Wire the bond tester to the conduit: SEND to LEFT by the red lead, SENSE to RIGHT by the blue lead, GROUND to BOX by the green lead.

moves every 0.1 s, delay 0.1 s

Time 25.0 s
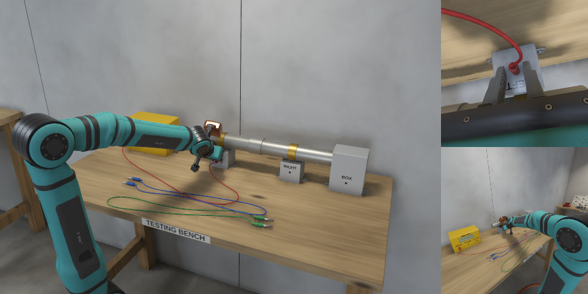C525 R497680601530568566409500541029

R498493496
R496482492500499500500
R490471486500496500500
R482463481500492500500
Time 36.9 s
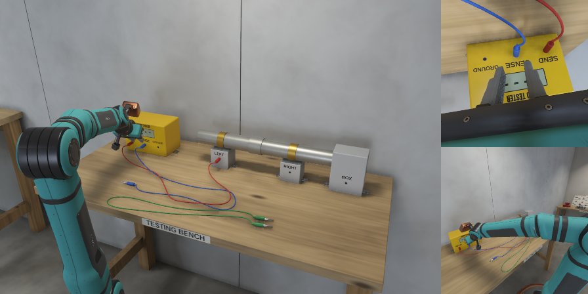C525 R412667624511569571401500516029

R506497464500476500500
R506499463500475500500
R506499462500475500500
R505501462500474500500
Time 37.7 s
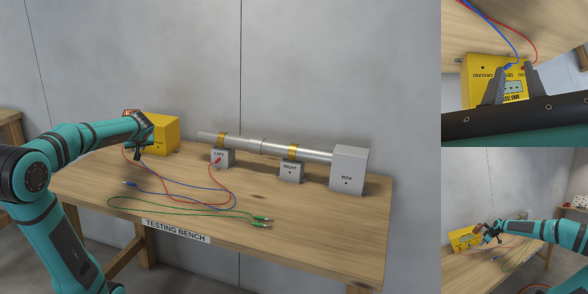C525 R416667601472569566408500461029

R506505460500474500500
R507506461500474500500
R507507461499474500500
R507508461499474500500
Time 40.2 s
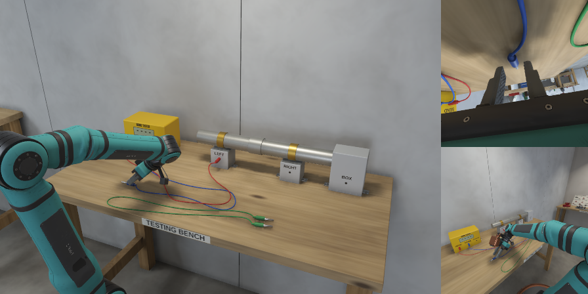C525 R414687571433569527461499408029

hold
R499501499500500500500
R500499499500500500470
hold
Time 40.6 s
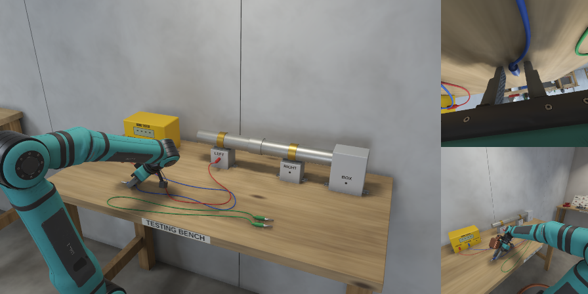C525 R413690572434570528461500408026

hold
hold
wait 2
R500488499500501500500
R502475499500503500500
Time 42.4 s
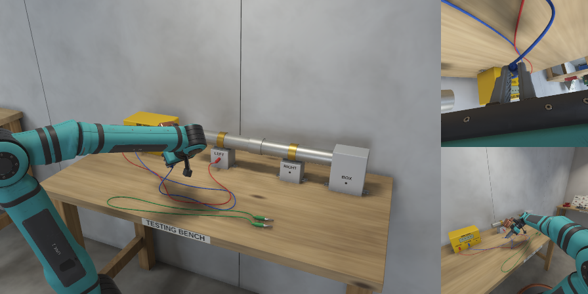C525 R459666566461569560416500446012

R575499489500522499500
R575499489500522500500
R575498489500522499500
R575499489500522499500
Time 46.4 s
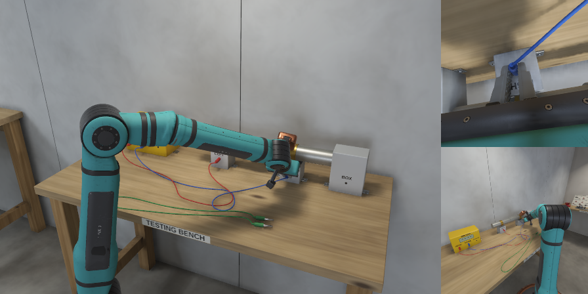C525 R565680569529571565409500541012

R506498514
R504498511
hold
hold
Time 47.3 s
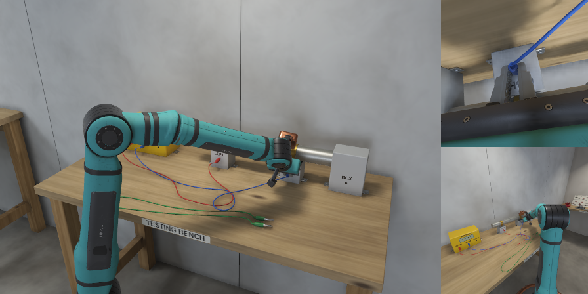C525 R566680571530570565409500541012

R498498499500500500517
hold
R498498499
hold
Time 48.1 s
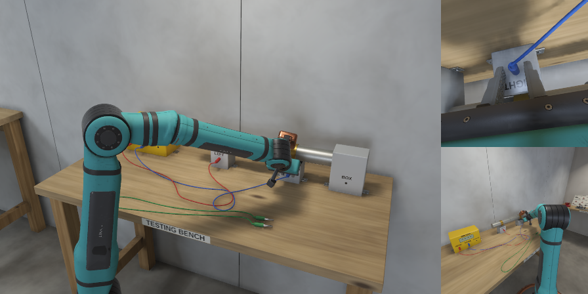C525 R565679570530570565409500542029

R484463474500510500500
R480469470500515499500
R478479469500520499500
R476488469500524499500
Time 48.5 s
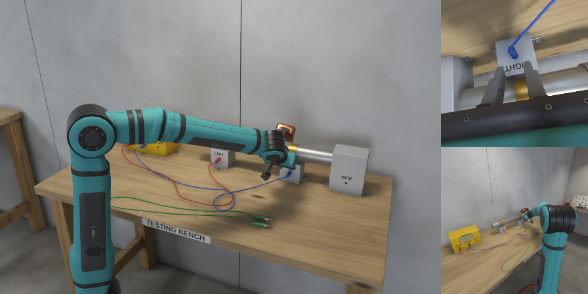C525 R561668562537570561414500552029

R475494469500525500500
R474496468500525500500
R474498468500525500500
R474499468500526500500
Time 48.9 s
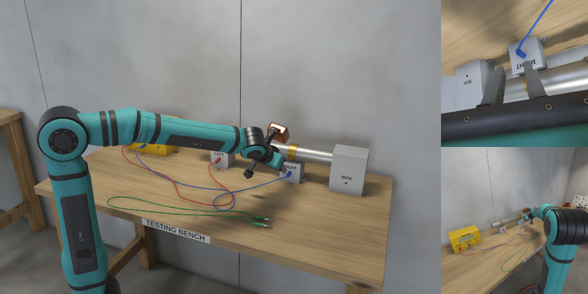C525 R553666552552570549432500573029

R474501468500526500500
R473502468500526500500
R473503468500525500500
R474503468500525499500
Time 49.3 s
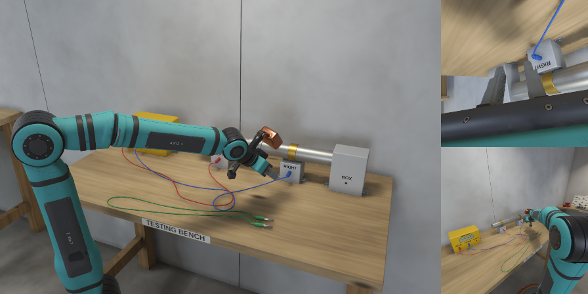C525 R545667542564570532455500590029

R474505467500526500500
R474506468499526500500
R474506467499526500500
R474507468499526500500
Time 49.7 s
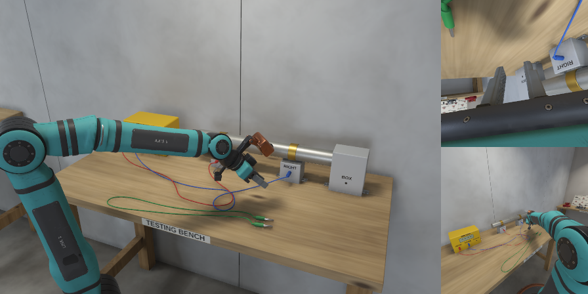C525 R536669532571570513482500598029

R474507468500526500500
R475508470500525500500
R477508472500523500500
R481507476500519500500
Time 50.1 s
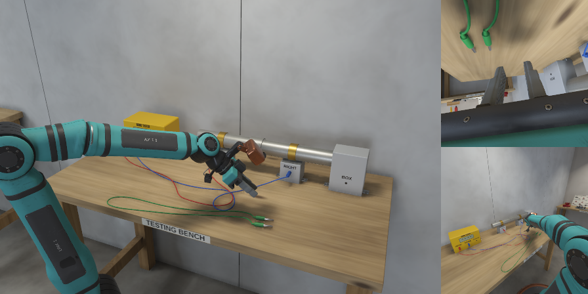C525 R527672521571570491513500599029

R485505481500515500500
R490503488
R495501494499505500500
R498500497
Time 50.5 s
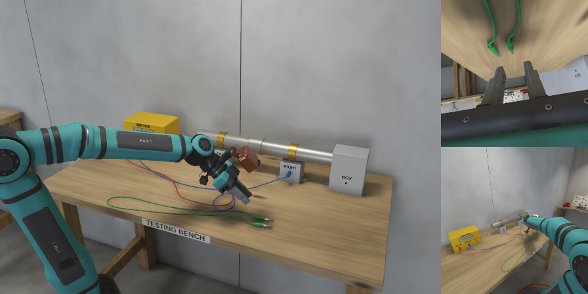C525 R524674516570569481526500597029

hold
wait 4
R500500499
hold
hold
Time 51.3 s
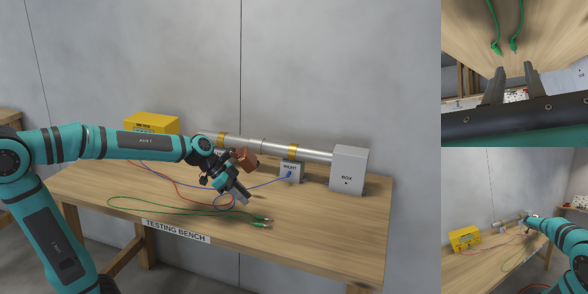C525 R524674516569569480527501596029

R507508497501501500500
R514516495
R521524494501502500500
R523526493
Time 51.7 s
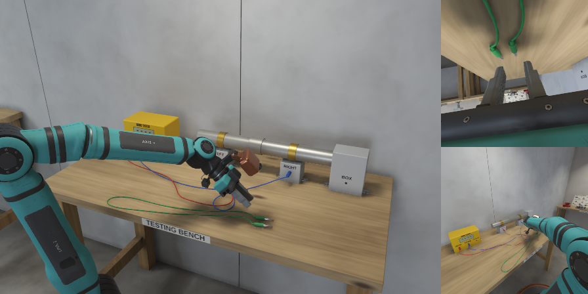C525 R527678515569570480528500596029

R519525494
R514523495
R509520497
R505518497
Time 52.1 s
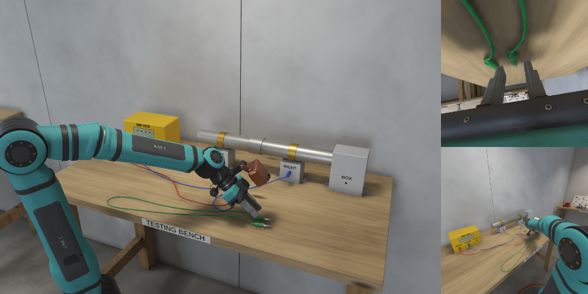C525 R533686513569570480529500596029

R502513498
hold
hold
R500500500500501500471
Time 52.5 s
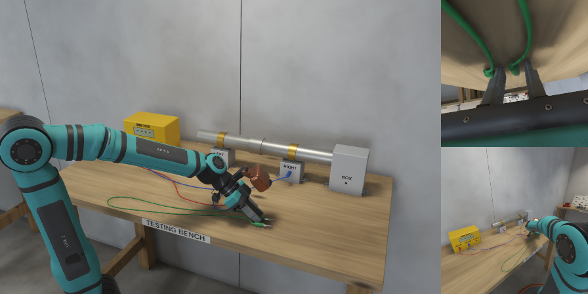C525 R534690513569569480529500596027

hold
hold
R500500500
hold
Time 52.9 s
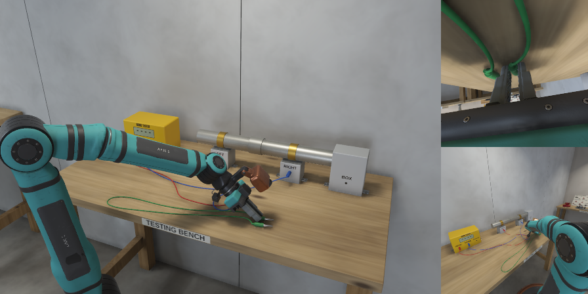C525 R534690513569569479529500596012

hold
R499488500501499500500
R497476501501497500500
R492459506501493500500
R484449512500488500500
R474448523500483500500
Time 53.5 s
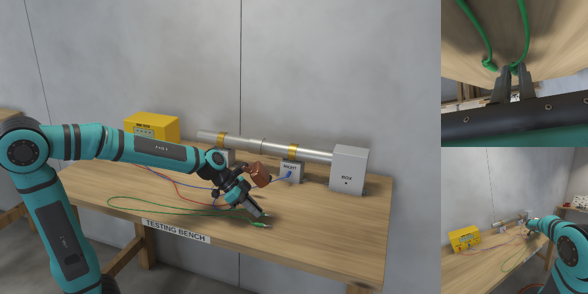C525 R533682514569570482525499597012

R464455532500481500500
R455469540500480500500
R449481545500480500500
R446491548501480500500
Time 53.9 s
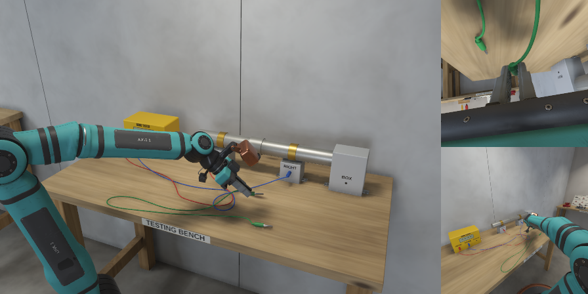C525 R521669525572569496505500600012

R445496549501481500500
R445498549501481501500
R444499549501481501500
R444499549501481501500
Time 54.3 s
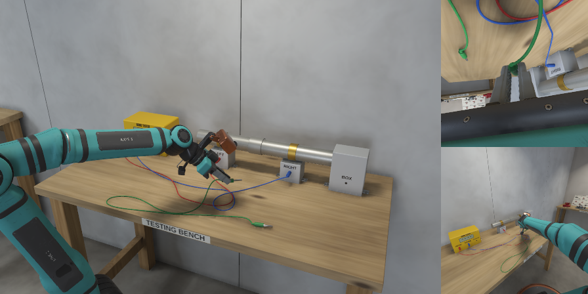C525 R504667540571569511484500599012

R444499549501482501500
R444499549500482501500
R444499549500482501500
R444499550500481501500
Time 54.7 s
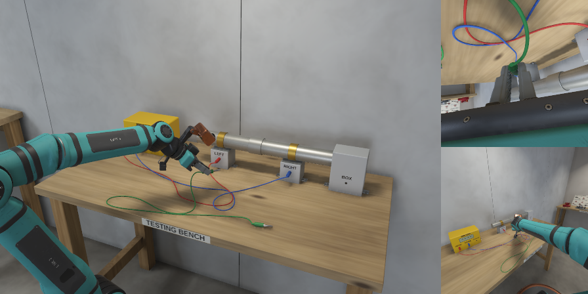C525 R486666556567569525465500594012

R444499550501481501500
R444499550501481501500
R443499550501481501500
R443499550500481500500
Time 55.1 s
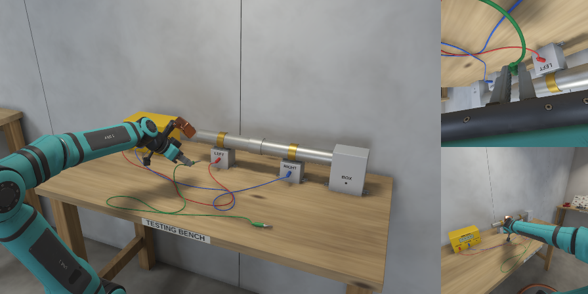C525 R468666572561570538447500585012

R443499550500481500500
R443499550500481501500
R443499550501481501500
R443501550501481501500
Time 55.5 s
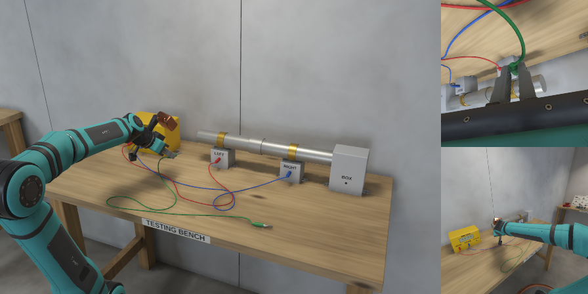C525 R449666588552570550430500572012

R444505550501481501500
R447512549500481501500
R450520548500482501500
R458527542500484501500
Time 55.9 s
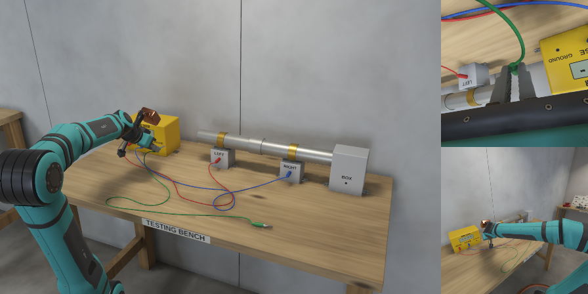C525 R430668606539570560416500554012

R466531536501487500500
R475530527501490500500
R482526520501493500500
R490516512
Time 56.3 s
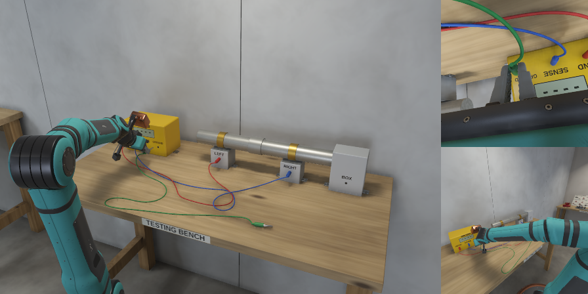C525 R420678616531570565410500543012

R495508505500498501500
hold
hold
hold
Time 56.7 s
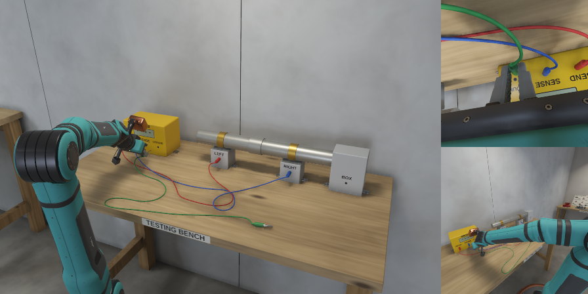C525 R419680618529570565409499541012

R507499505
R514498510500500499500
R517498514
R516499515
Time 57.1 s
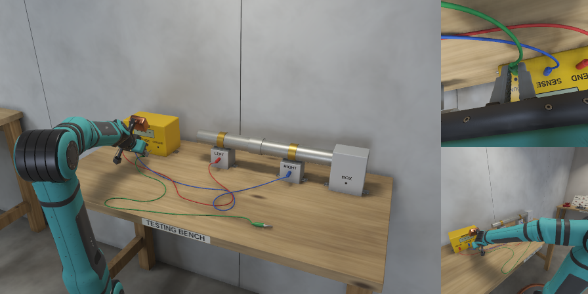C525 R421680620529570565409500541012

R512498513
R510499512
R507499512
R507499512
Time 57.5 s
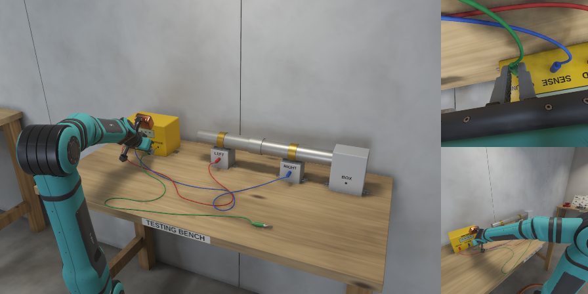C525 R425680624530570565409500541012

R506498513
R507498514
R507499515
R507499515
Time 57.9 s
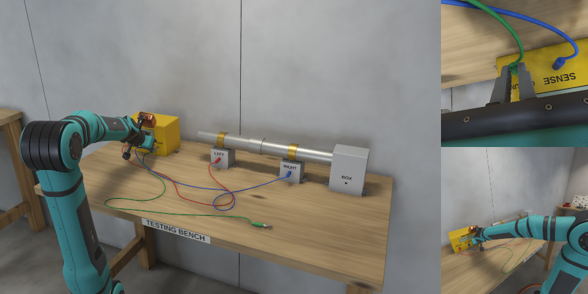C525 R427680629530570565409500541012

R508499515
R508499516
R507499514502500499500
hold
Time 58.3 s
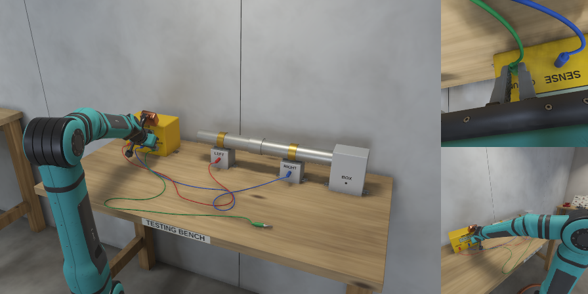C525 R429680633529570565409500541012

hold
hold
R501499502
R500499499
R500499498
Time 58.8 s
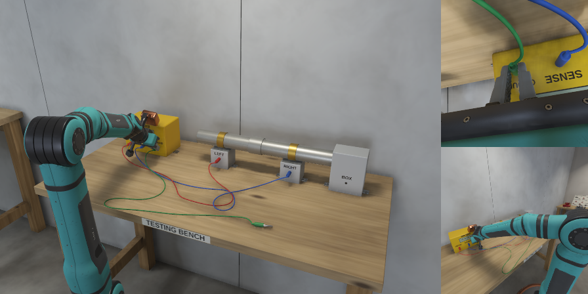C525 R429680633530570565409500541012

R500499498
hold
hold
R500499499500500500517
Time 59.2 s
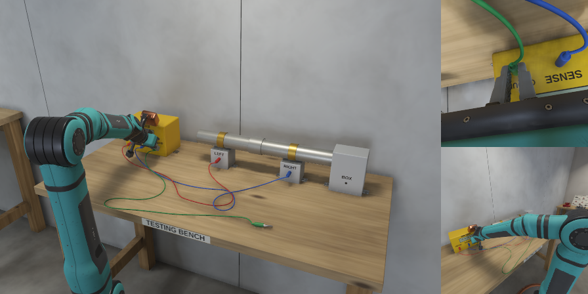C525 R429680633530570565409500541012

hold
hold
hold
R499493496
R497483492
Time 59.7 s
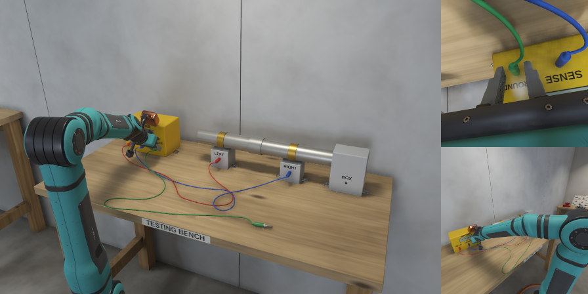C525 R429680632530570565409500541029

R497472483501502500500
R501463472501505500500
R511464461501509500500
R525473451500513500500
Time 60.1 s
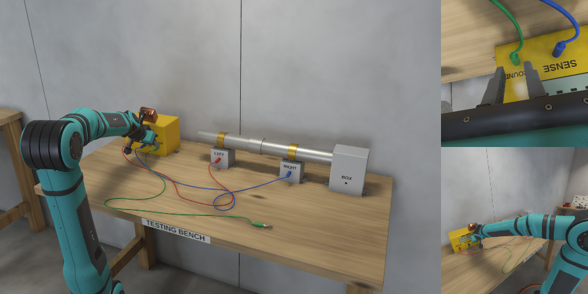C525 R429672627532569565410500544029

R537484445500517500500
R544493442499519500500
R547496440499520500500
R547498440499520500500
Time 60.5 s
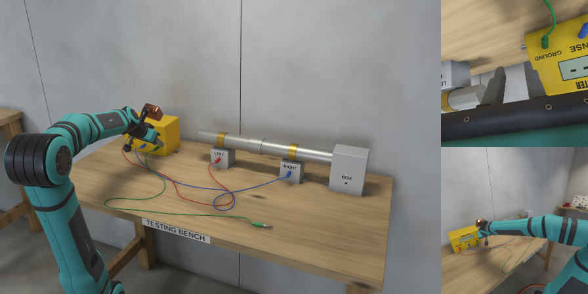C525 R440667610542569558419500559029

R547498440500520499500
R547499440500520499500
R547500440500520499500
R547500439499520500500
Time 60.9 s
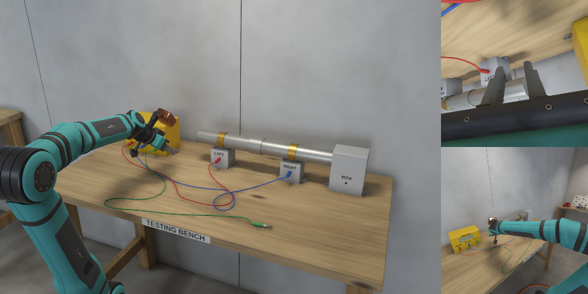C525 R455666591554569548434500575029

R547501440499520500500
R547502439499520500500
R547503440500520499500
R547502439500520499500
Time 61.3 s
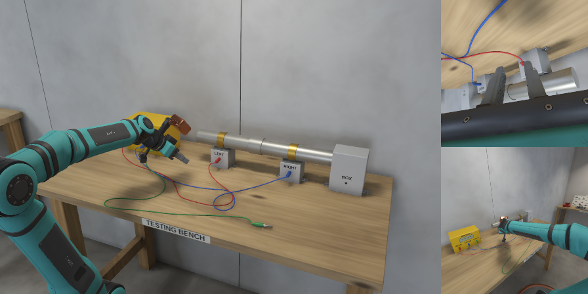C525 R471667572562570535451499587029

R546503440499520499500
R546504439499520500500
R546505440499520500500
R547505440500520499500
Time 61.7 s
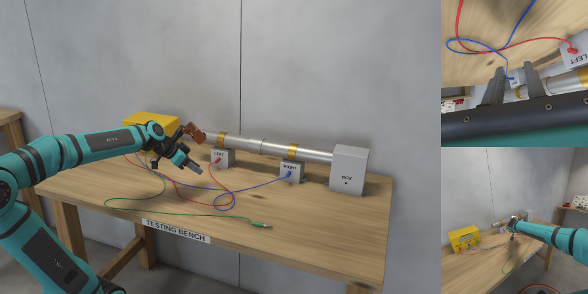C525 R486668553569570521471500596029

R547506440499520499500
R547506440499520499500
R546507440499520500500
R546507440499520500500
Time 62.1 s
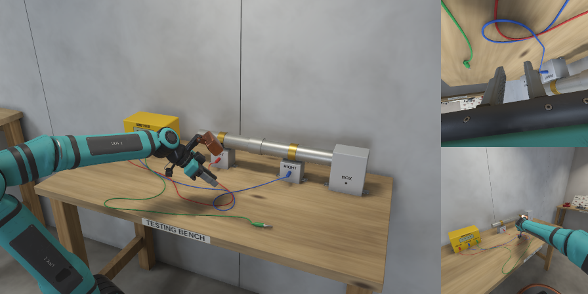C525 R501670534571570506493500600029

R544507442499519499500
R542508445499518499500
R537507452500516499500
R531506459500514500500
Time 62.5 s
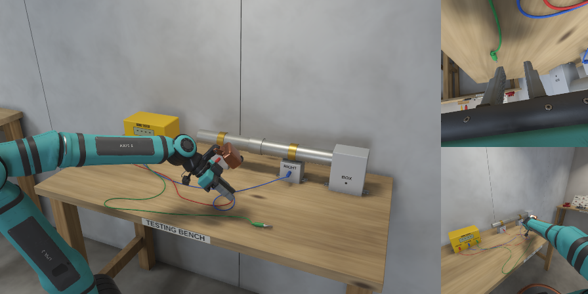C525 R515673516571570491513500599029

R523504470500510500500
R513502482
R506501491
hold
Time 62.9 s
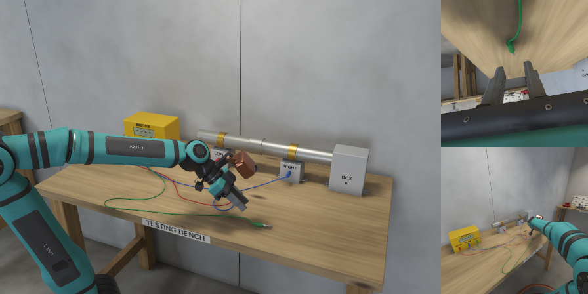C525 R522674507570570484524499597029

hold
hold
R507507498
R514515496
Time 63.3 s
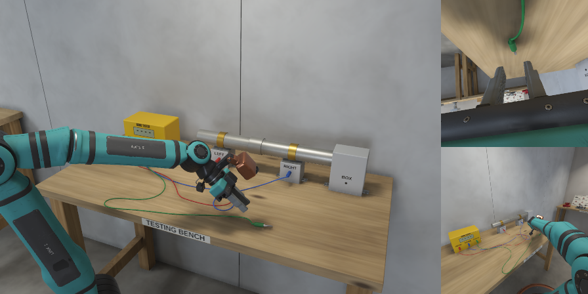C525 R523675506570570483524500597029

R521523494499500500500
R522525493
R519524494
R514522495500501499500
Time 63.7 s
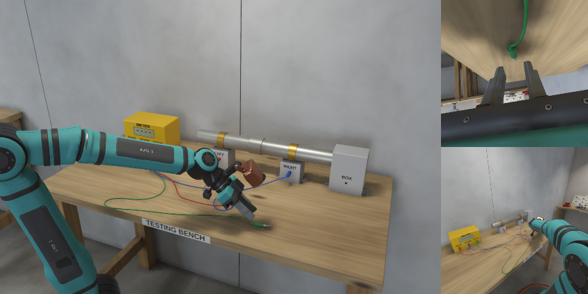C525 R529683505570570482524501597029

R509520497
R505518498
R502513498
hold
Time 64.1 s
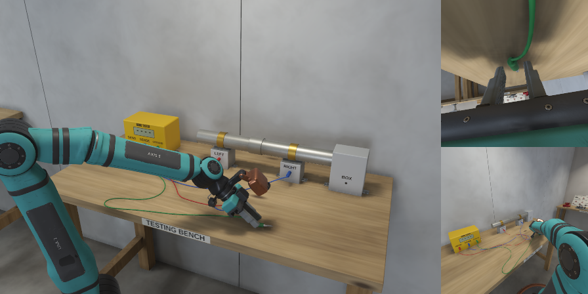C525 R532689504570569482525500597029

hold
R499499500500500500471
hold
hold
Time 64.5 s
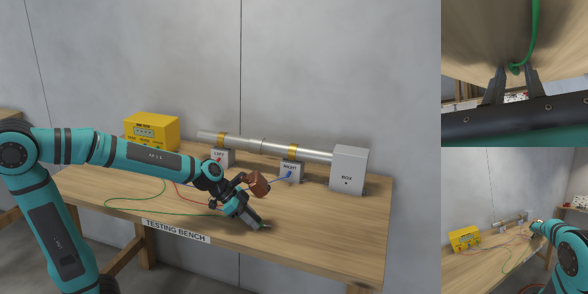C525 R532690504570569482525501597013

R500499499
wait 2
R500488499500499500500
R501476500500497500500
R505464502500491500500
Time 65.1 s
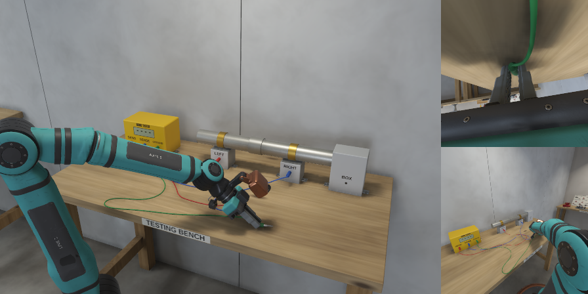C525 R532688504570569482524501597012

R510459504500484500500
R518458507500479500500
R525459510501477500500
R533465513501476499500
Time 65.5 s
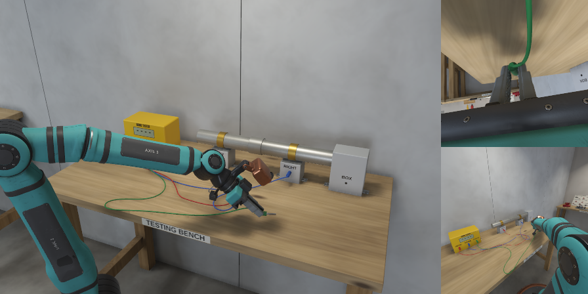C525 R536676506571570494508501600012

R538473514501475499500
R544481515500475499500
R547488516500475499500
R551492518500475499500
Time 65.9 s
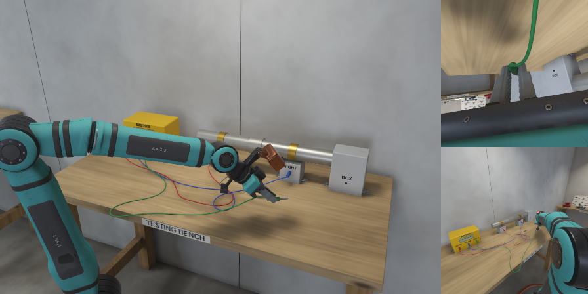C525 R550667512570570516477501597012

R552495519500475499500
R553496519501475499500
R552496519501475499500
R552496519501475499500
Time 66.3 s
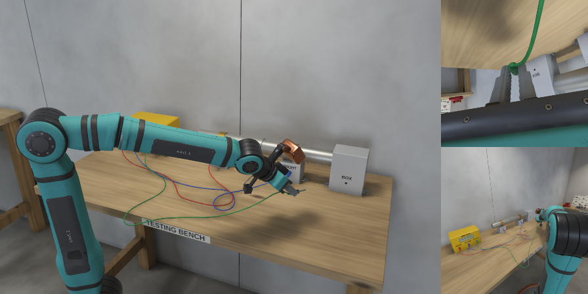C525 R565666517564570532455501589012

R550497519500475499500
R549501519500475499500
R547505519501475500500
R547511519501475500500
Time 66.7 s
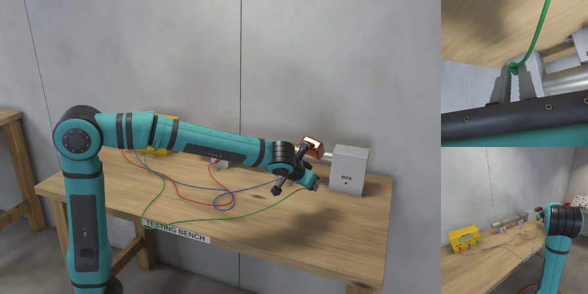C525 R584667525551570550429501571012

R547517520501476500500
R543524520500478500500
R538527518501481500500
R529526515501485499500
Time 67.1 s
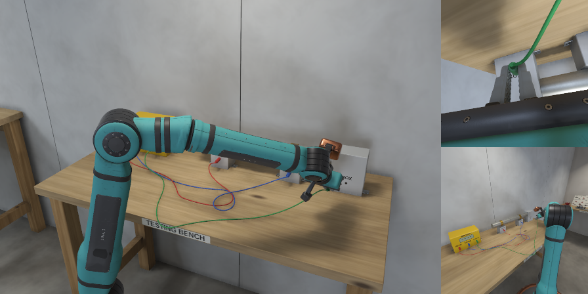C525 R597673530538570561415500553012

R521522511501489499500
R511514506
R504506503500497500500
R500501500
